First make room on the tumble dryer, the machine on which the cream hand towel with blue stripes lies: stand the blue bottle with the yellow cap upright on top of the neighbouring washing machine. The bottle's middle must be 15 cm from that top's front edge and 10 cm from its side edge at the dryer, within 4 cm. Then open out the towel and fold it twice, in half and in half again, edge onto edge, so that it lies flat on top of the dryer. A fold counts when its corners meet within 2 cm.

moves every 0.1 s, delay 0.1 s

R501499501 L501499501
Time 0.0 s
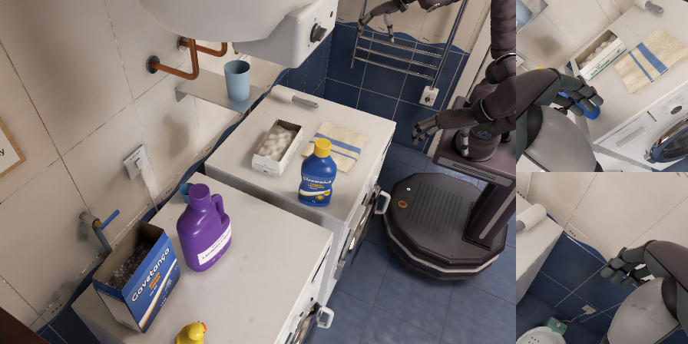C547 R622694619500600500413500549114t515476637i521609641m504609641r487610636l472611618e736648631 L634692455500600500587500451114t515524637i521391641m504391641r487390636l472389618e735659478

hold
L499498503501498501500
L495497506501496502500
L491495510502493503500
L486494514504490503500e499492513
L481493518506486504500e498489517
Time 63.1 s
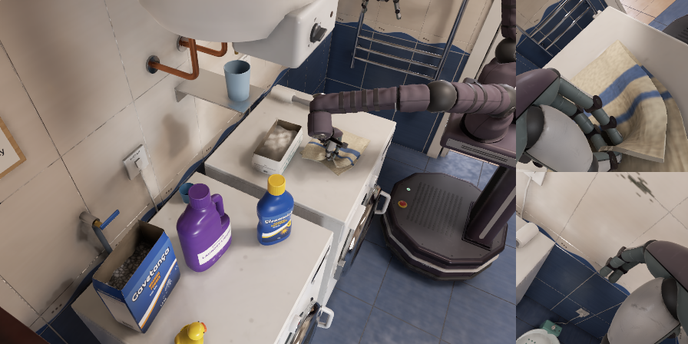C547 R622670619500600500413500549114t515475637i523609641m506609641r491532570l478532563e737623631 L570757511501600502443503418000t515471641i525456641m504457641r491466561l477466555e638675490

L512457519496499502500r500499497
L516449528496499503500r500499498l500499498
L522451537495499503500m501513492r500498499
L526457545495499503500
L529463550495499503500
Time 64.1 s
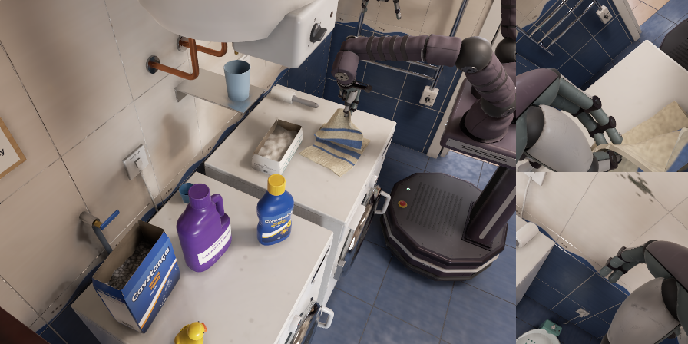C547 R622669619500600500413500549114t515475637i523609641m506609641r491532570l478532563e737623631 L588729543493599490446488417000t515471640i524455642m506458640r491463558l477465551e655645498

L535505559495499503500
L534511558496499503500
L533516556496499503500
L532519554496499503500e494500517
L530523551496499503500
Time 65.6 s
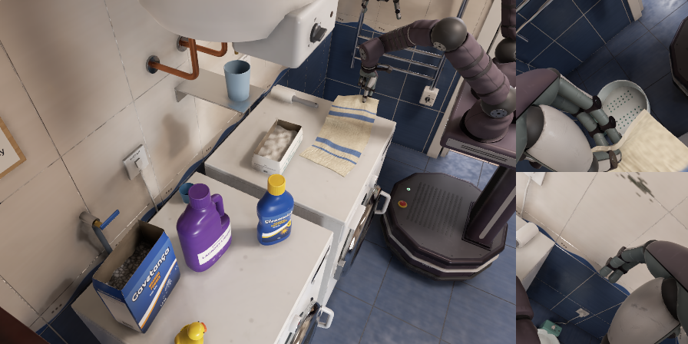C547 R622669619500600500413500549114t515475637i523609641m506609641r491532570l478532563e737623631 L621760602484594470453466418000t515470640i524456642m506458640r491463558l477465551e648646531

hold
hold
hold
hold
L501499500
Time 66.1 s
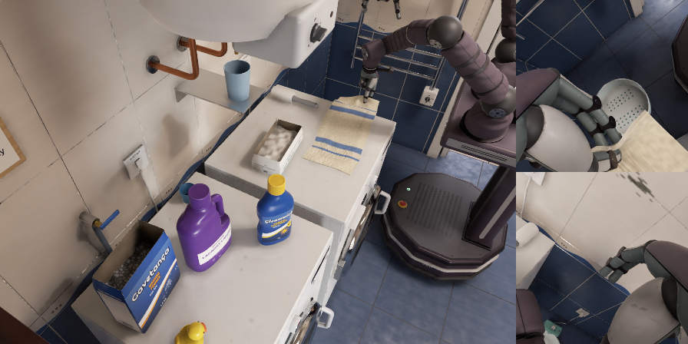C547 R622669619500600500413500549114t515475637i523609641m506609641r491532570l478532563e737623631 L623762605483594470454465418000t515470640i524456642m506458640r491463558l477465551e648646534

hold
L501500500
hold
hold
Rt500510502i500488500m500488500 Lt502474491i496510494m499508494r500501501l500500501
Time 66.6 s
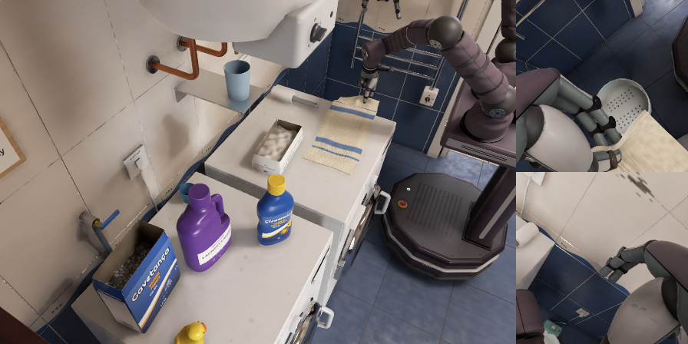C547 R622669619500600500413500549114t515475637i523609641m506609641r491532570l478532563e737623631 L623762605483594470454465418000t515470640i524456642m506458640r491463558l477465551e648646534

Rt500511502 Lt500495498i500492499m500490500r500503505l500502505
Rt500515502i500489500m500488500 Lt500519500i501472500m500475501r500501508l500503508
Ri501489500m500488500 Lt499528500i501471500m500465500r500503510l500501507
Ri501488500m500488500 Lt499527500i499481500r500502507l500501506
Ri500489500m500489500 Lt500512499i498488499r500502504
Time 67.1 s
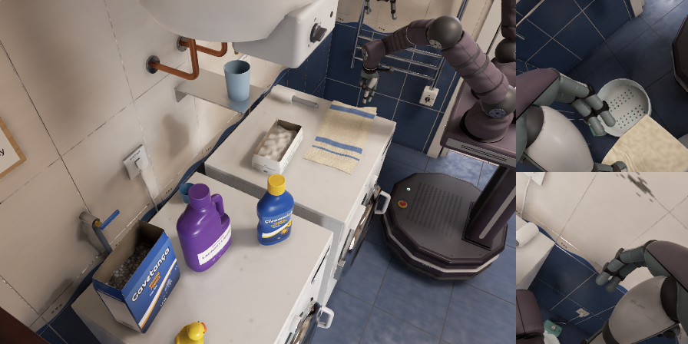C547 R622669619500600500413500549079t515494642i524588641m506588641r491532570l478532563e737623631 L623762605483594470454465418056t515495640i525425641m507422641r491467569l478467561e648646534

Rt500505498i500495500m500495500 Li499493499l500501502
Rt500508499i500497500m500497500
Rt500501500i500498500m500498500
Rt500509501i499492499m500492499r500500498l500500498
Rt500503500i500498500m500498500r501500500l500500499
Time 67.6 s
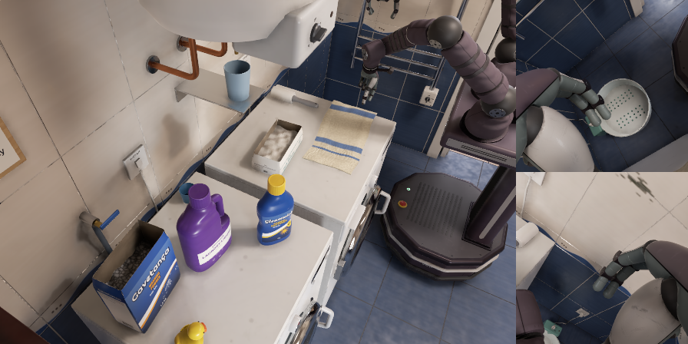C547 R622669619500600500413500549068t515498640i524581641m506581641r491532570l478532563e737623631 L623762605483594470454465418064t515498640i524419640m507419640r491468570l478468563e648646534

Rt500513500i500495500m500496499r500500498l500500498
Rt500499499i500504500m500504500r500500501l500500501
hold
Ri500504500
hold
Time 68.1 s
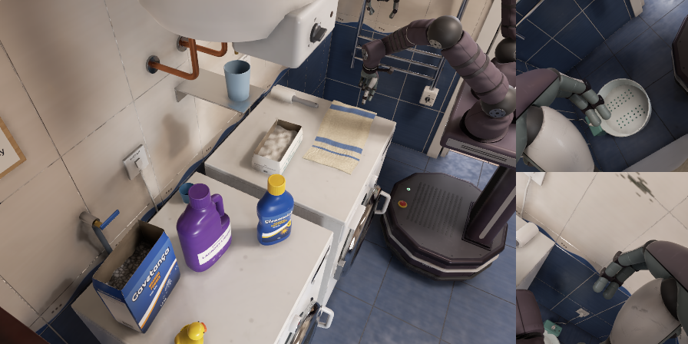C547 R622669619500600500413500549063t515503640i523581640m506581640r491532570l478532563e737623631 L623762605483594470454465418064t515498640i524419640m507419640r491468570l478468563e648646534

hold
hold
L501491499501500499500
L501476500503498498500
L499460497506494497500
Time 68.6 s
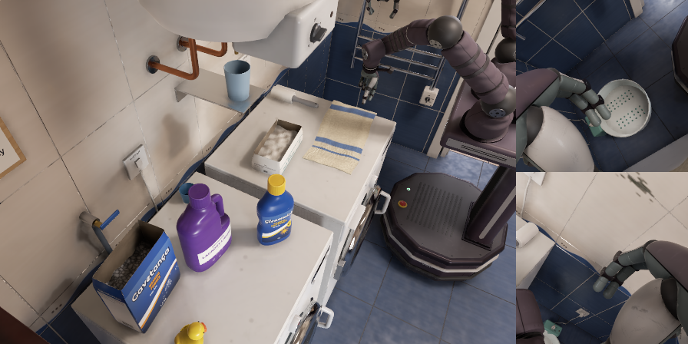C547 R622669619500600500413500549064t515503640i524582641m506581640r491532570l478532563e737623631 L623761605483594470453466418064t515498640i524419640m507419640r491468570l478468563e648646534

L495450491508489497500
L489453480509485498500
L484466470508481499500
L479481461506478499500
L477491457505477500500
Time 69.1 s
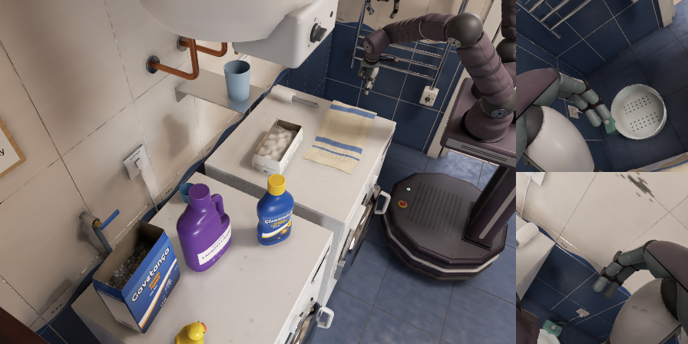C547 R622669619500600500413500549064t515503640i524582641m506581640r491532570l478532563e737623631 L619744599491597479469477408064t515498640i524418640m507419640r491468570l478468563e655639522

L475496455504476501500
L475497454504477501500
L475498454503476501500
L475498454504476501500
R500507496500499500500 L476498454504476502500
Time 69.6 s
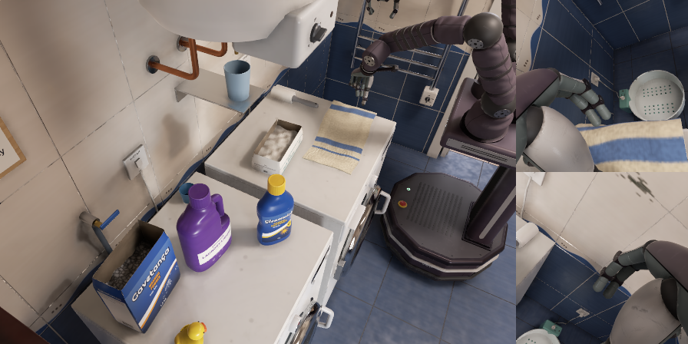C547 R622669619500600500413500549064t515503640i524582641m506581640r491532570l478532563e737623631 L607743578497599483506484402064t515498640i524419640m507419640r491468570l478468563e665633510

R497522490500498500500 L476498454504477502500
R493538482500497500500 L476497454503477502500
R490549477500496500500 L475498454503477501500
R489555474500495500500 L475498455504476501500
R490557473500495500500 L475498454504476502500
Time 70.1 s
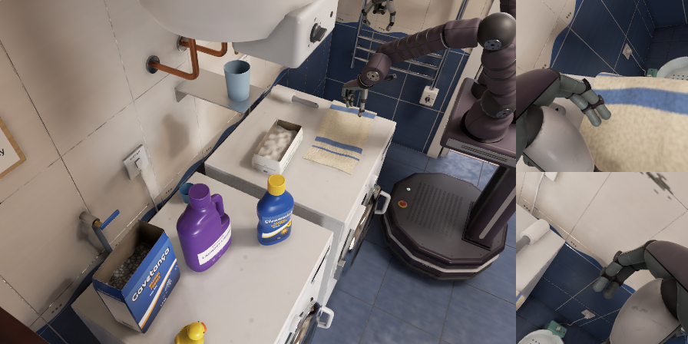C547 R619685612500600500411500545064t515503639i524582641m506581640r491532570l478532563e732624630 L597742559500599489539490409064t515498640i524419640m507419640r491468570l478468563e670631505

R490558472500495501500 L476497455504476502500
R490558472500495501500 L476497454503477502500
R489558472499495501500 L476497454504477501500
R489558472499495500500 L476498454504477501500
R489558472499495500500 L476500454504476502500
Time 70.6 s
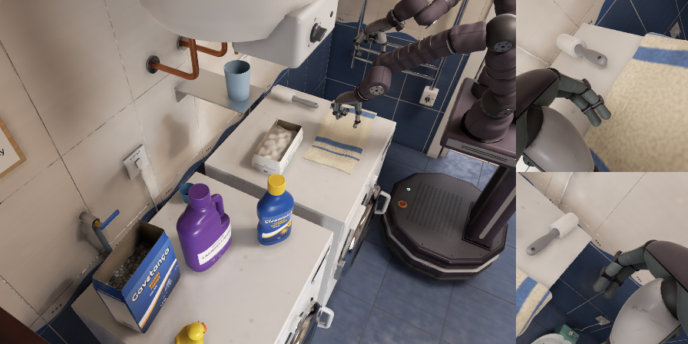C547 R614707601500600500408500539064t515503640i524582641m506581640r491532570l478532563e725627627 L587742542501600494566495425064t515498640i524419640m507419640r491468570l478468563e672631502

R490558473500495500500 L476501454503476502500
R489557473500495501500e466519487 L477506455503477502500
R488557472500495501500 L478511456502479501500
R487556472500495501500 L480518460501481501500
R486555471499495500500 L482522465500484501500
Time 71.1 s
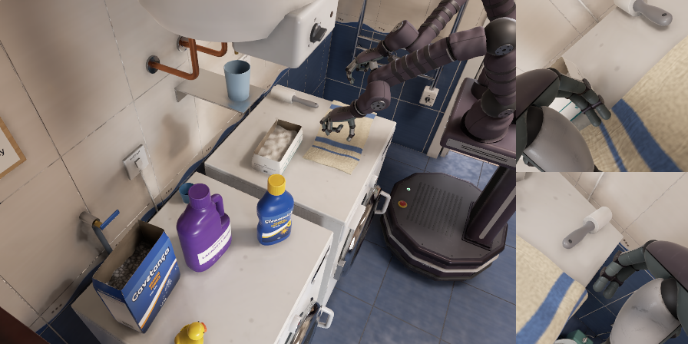C547 R609732589500600501405500533064t515503639i524582641m506581640r491532570l478532563e711634621 L577744523501600500587499450064t515498640i524419640m507419640r491468570l478468563e671632500

R487549473499496500500 L485524470500486501500
R489540477500497501500 L488524474500489501500
R493528484500497501500 L492519480500491500500
L496511488
R499505498
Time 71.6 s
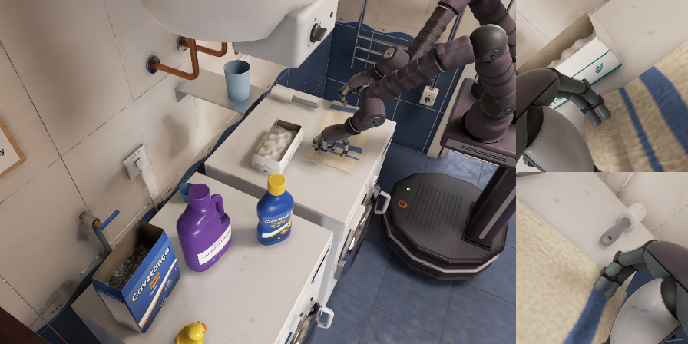C547 R603750579501600501404500527064t515503639i524582641m506581640r491532570l478532563e699643614 L571754511501600500594500467064t515498640i524419640m507419640r491468570l478468563e663637501

hold
hold
L501499501
hold
R502498500
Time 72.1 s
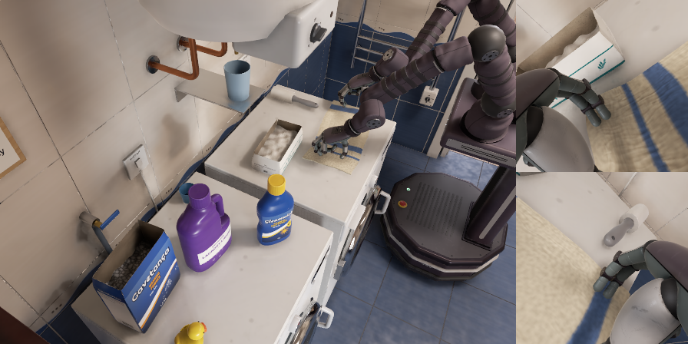C547 R603750579500600500404500527064t515503639i524582641m506581640r491532570l478532563e698644614 L570755511500600500595500468064t515498640i524419640m507419640r491468570l478468563e662638501

hold
hold
hold
hold
L502503500
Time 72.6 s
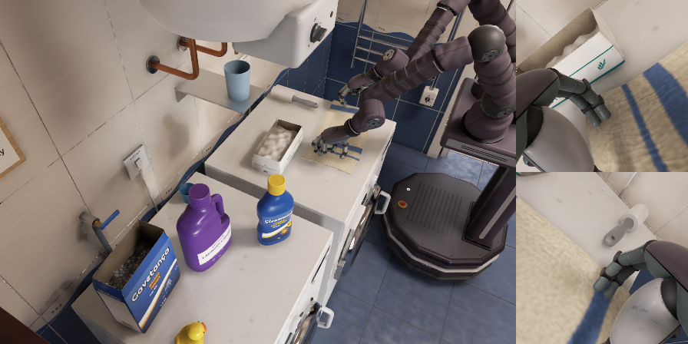C547 R603750579500600500404500527064t515503639i524582641m506581640r491532570l478532563e698644614 L570755511500600500595500468064t515498640i524419640m507419640r491468570l478468563e662638501

L503508501
L504511501
L503511501
R502499501 L502507500
L501504499
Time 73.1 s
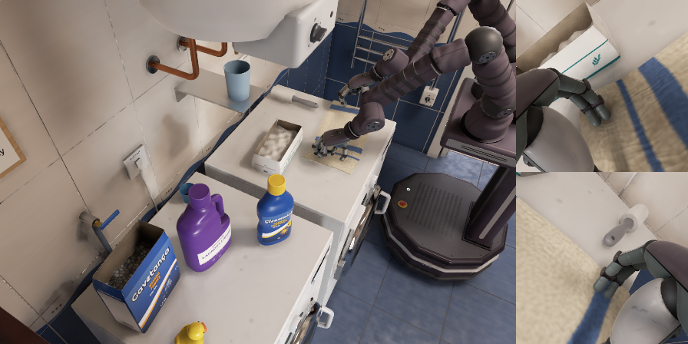C547 R603750579500600500404500527064t515503639i524582641m506581640r491532570l478532563e698644614 L571758511500600500595500468064t515498640i524419640m507419640r491468570l478468563e661639501

L495503490
L488502480
L482501469t499499500m499499501
L479501464
L477501461t498499500
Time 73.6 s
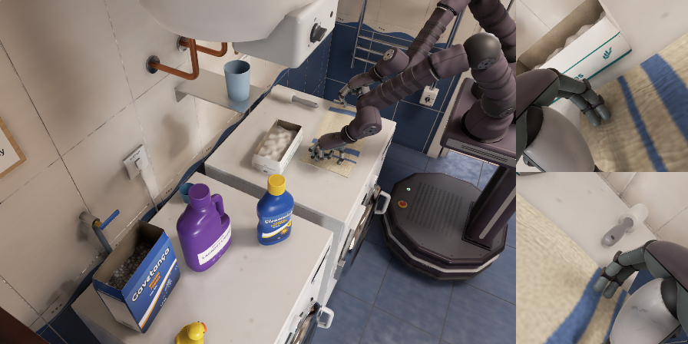C547 R603750579500600500404500527064t515503639i524582641m506581640r491532570l478532563e698644614 L567758505500600500595500468064t516498640i524419640m506419640r491468570l478468563e659641497

L477501462t498499500
L478500463i499499501
L480500467
L487500476
Lt499500500m500499501
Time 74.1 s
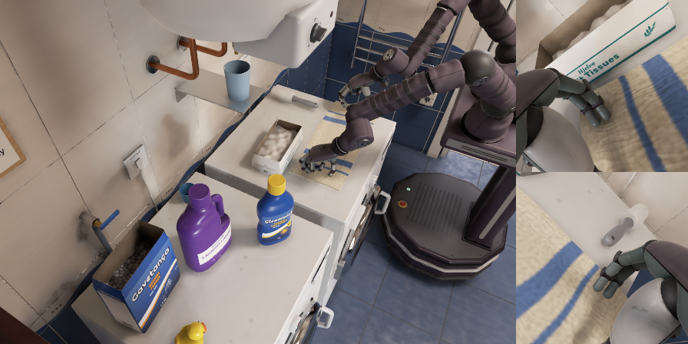C547 R603750579500600500404500527064t515503639i524582641m506581640r491532570l478532563e698644614 L556758490500600500595500468063t515497640i523418641m506419641r491468570l478468563e655651488

hold
hold
L501501499m500499500
hold
R500501500 L501499499i500501499
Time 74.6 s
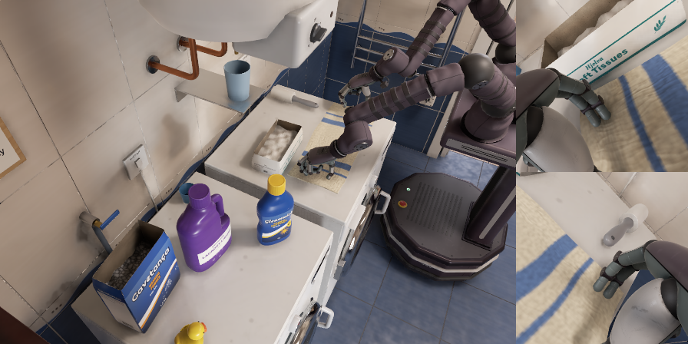C547 R603750579500600500404500527064t515503639i524582641m506581640r491532570l478532563e698644614 L556758488500600500595500468064t514497640i523418641m506418641r491468570l478468563e655651487

R499506499500499500500 L502496500t501500500
R498511499500498500500 L502494500500499500500
R498514499499497500500 L501494501500497500500
R498514499 L501495502500496500500
R499513500 L501498502499496500500m500501500
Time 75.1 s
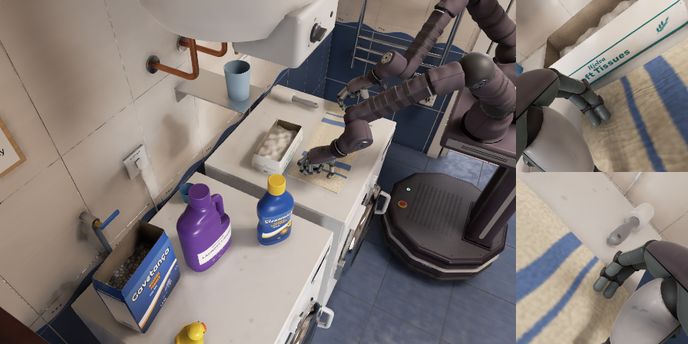C547 R602754579500600500403500524064t515503639i524582641m506581640r491532570l478532563e696646614 L556757488500600500595500470064t515497640i523419640m506418641r491468570l478468563e655650488

R500512500 L501502501499497500500
R501510500 L501505500
R501507500 L501506500
R501505500
L502503500
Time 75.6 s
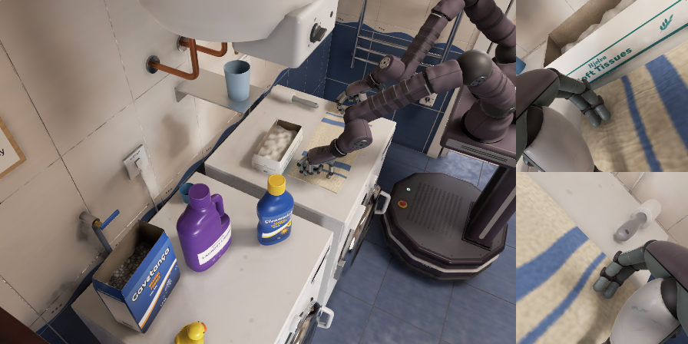C547 R602758578500600499403500524064t515502639i523581640m506581640r491532570l478532563e694648613 L556758488500600499596500473063t515497640i523419640m506419640r491468570l478468563e654650490

R502503501 Li501499501
hold
Rm501501501
Lm500499500
hold
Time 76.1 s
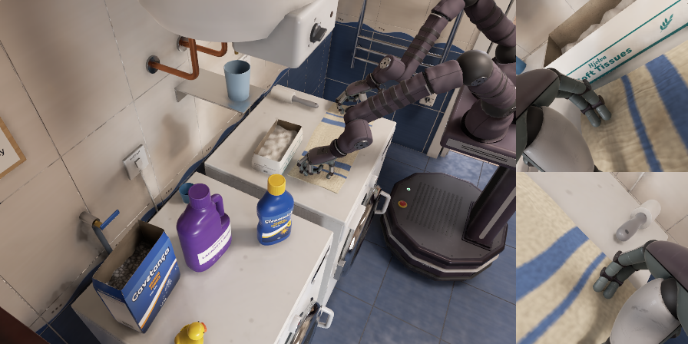C547 R602758578500600499403500524064t515502639i524581640m506581640r491532570l478532563e694648613 L555758488500600499596500473063t515498640i524419641m506419640r491468570l478468563e654650490

Rt499500500m500501501
Rt499505500i500495500m500496501 Lt500495500i500505500m500504500
R502503500
Ri500495500m500495500 L502503501i500505500m500504500
Rt500503500i500495500m500495500 Lt500496500i500505500m500504501
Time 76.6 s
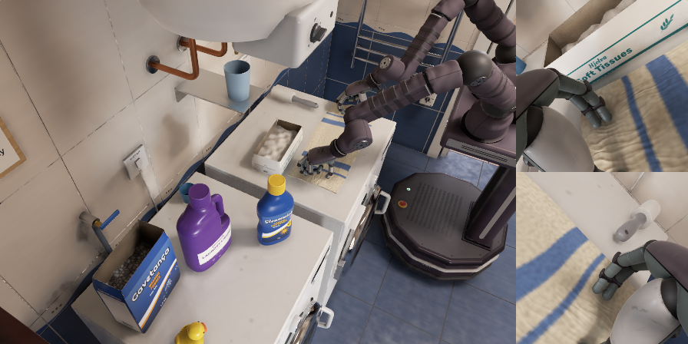C547 R602758578500600500403500524056t515505639i524577640m507578640r491532570l478532563e694648613 L555759488500600500596500473057t515495640i524423641m506422640r491468570l478468563e654650490

Rm500495500 Li500505500m500504501
R502504500t500503500i500495500m500495500 Lt500497500i500505500m500505500
Rt500504500i500495500m500495500 Lt500496500i500505500m500505500
Rt500504500m500496500 Li500505500m500505500
Rt500504500i500496500m500496500 Lt500496500i500505500m500504500
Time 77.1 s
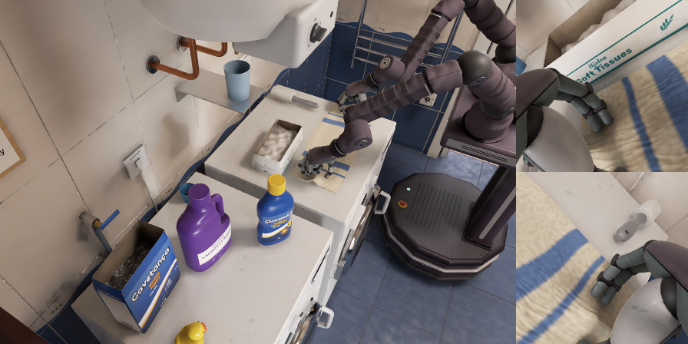C547 R602758578500600499403500524046t515509639i524570640m507570640r491532570l478532563e694648613 L555759489500600499596500473046t515491640i524429641m506430640r491468570l478468563e654650490

Rt500504500i500496500m500496500 Lt500496500i500505500m500504500
Rt500505500i500496500m500496500 L503504500t500496500i499505500m500504500
Ri500496500m500496501 Lt499500500i499505500m500504501
Rt500499500i500496500m500496501 L503503500i500505500m500504501
Rt500499500i500496500m500496500 Li500505500m500504500
